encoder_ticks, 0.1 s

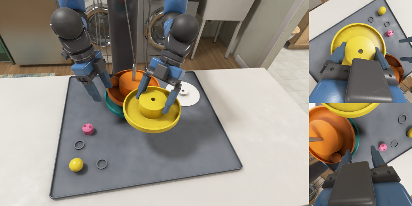R joints -6 7 113 17 -108 -47, 489 -108 120, 16 30 -94, 87 -49 -1, 60. L joints -12 15 105 17 -88 -27, 587 40 157, 42 -39 -82, -68 -73 0, 84. Torso joints 694. Base. Camera 955 -63 567, -65 19 -73, 18 98 10
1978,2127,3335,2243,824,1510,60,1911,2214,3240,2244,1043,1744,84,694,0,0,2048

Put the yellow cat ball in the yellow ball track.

2000,2206,3220,2208,849,1524,60,1939,2191,3362,2269,937,1740,74,694,0,0,2048
